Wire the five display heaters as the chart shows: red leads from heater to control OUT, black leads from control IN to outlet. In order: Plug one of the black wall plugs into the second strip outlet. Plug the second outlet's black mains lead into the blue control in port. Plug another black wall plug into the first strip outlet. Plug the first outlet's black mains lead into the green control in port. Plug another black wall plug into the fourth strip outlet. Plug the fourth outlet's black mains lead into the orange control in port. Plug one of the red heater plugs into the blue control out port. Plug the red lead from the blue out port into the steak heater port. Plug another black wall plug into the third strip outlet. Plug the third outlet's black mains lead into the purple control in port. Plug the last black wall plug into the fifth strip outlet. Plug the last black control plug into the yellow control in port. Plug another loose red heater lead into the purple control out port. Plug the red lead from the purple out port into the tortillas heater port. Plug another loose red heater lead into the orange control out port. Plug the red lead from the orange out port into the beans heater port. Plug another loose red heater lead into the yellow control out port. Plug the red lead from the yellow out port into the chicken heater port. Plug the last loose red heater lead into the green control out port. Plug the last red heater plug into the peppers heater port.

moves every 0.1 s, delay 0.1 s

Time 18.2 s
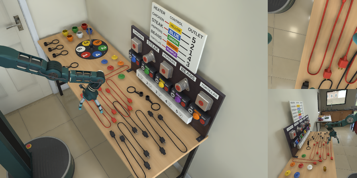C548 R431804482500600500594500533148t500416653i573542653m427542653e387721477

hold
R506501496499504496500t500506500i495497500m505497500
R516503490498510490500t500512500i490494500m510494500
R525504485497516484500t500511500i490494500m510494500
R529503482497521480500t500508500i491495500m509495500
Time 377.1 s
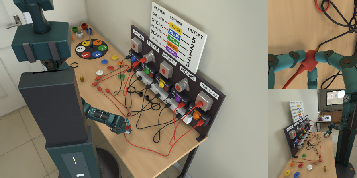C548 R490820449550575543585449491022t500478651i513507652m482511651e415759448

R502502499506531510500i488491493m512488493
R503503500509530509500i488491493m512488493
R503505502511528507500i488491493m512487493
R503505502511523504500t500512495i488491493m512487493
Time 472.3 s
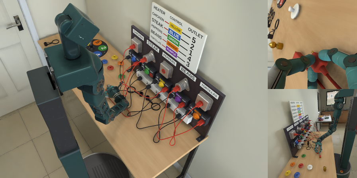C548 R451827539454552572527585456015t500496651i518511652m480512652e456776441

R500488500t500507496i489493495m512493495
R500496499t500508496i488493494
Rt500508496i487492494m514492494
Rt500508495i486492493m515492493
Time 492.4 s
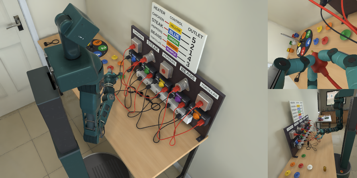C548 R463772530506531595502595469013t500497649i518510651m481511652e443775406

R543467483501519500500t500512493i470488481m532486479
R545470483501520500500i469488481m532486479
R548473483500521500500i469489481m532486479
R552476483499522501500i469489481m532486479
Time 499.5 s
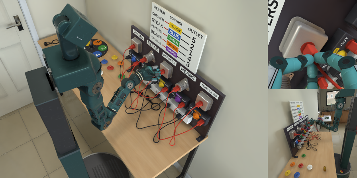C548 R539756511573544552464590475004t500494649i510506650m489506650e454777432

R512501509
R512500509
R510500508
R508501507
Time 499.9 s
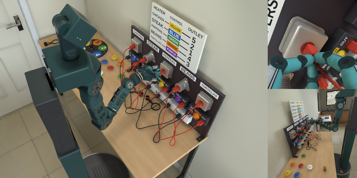C548 R539756511573545552463589474003t500494649i510506650m489506650e454777433

R507502506
hold
hold
R503500502500500500500t500499500i493496497m507496497
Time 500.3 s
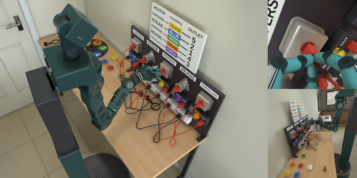C548 R539756511573544552464590475003t500494649i510506651m489506650e454777432

R498497498t500492502i501500499m499500499
R494491496t500482503i510506501m490506501
R490483493t500481503i514508501m487507501
R486479490t500487502i513507502m488507502
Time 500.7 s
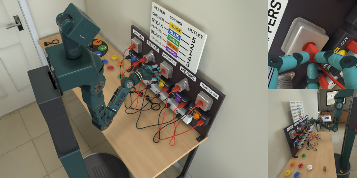C548 R538753510573544552464590474019t500481651i515509651m484509651e453777431

R486480490
R491488495t500498500m498501501
R498497499
hold
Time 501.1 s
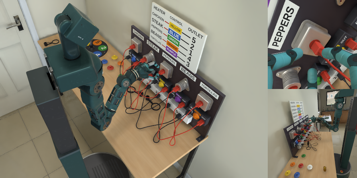C548 R533747506573544552464590475040t500472653i524514652m476514653e452777431

hold
R484497501499500500500
R466496503499501500500
R453498505499501500500
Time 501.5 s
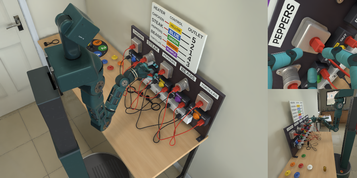C548 R527746507573545551464589474040t500472652i525514652m476514653e450777429

R448501505
R454502503501499500500
R465502501
R481502500
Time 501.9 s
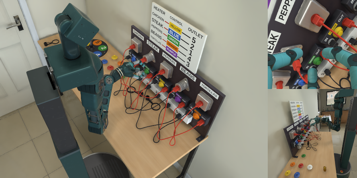C548 R509746508573544551464590474040t500472652i525514652m476514653e448777424

hold
hold
hold
hold
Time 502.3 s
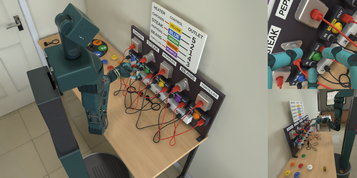C548 R506747508573544552464590474040t500472652i525514652m476514653e448777422

hold
hold
hold
hold
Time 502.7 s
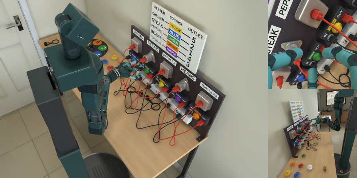C548 R506747508573544552464590474040t500472652i525514652m476514653e448777422

hold
hold
hold
hold
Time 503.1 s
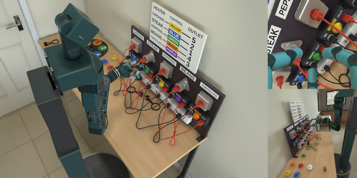C548 R506747508573544552464590474040t500472652i525514652m476514653e448777422

done
